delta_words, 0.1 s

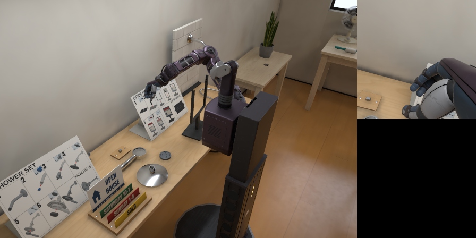R -136 812 1342, -25 92 -30, -68 5 73, 23, tips 13 21 105, 17 57 105, 3 57 105, -10 58 102, -23 60 92. Base. Camera 1161, 2 58 82, 100 -3 0

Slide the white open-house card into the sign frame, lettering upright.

R right 0 close 1t500501499i500500500m500501500r500501500l500501500 B500501502
